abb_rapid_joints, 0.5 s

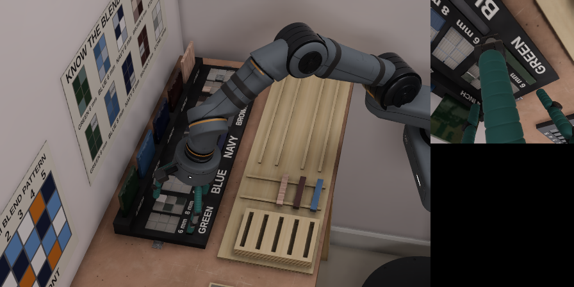R joints 25 -46 47 79 -27 49 124, 693 73 52, 26 -7 -96, -93 27 -27, 123. Torso joints 749. Base. Camera 562 1156 1309, 3 -71 -70, -100 2 -6
MoveAbsJ [24.9,-46.2,47.3,78.7,-26.9,49.3,123.8], vmax, fine, tool0;
g_MoveTo 122.8;
Set_torso [749.1];
Set_base [0.0,0.0,0.0];

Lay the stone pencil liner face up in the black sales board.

MoveAbsJ [35.9,-60.8,32.6,103.3,-28.2,39.2,134.6], vmax, fine, tool0;
g_MoveTo 127.8;
Set_base [0.0,0.1,0.0];
